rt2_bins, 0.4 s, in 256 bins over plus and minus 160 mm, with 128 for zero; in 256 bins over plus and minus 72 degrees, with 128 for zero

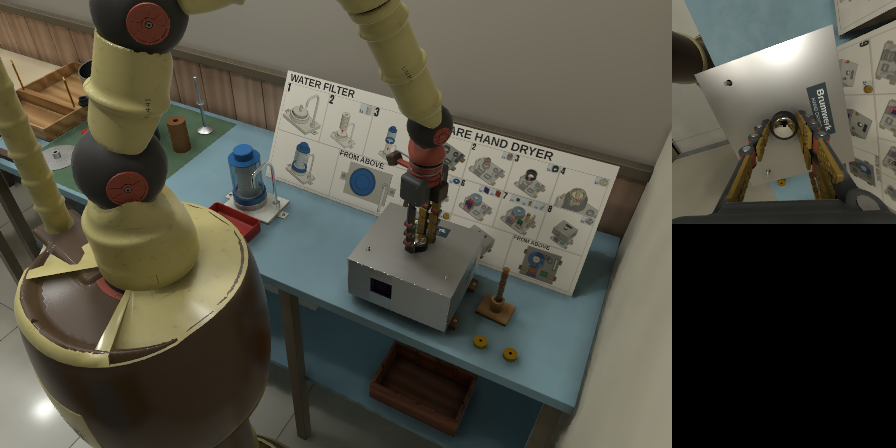R 513 -212 153, 1 0 -100, 100 -5 1, 42. Base. Camera -236 -666 969, 55 50 -67, 66 -75 -2

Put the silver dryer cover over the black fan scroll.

0 128 128 123 128 128 128 194 128 128 128
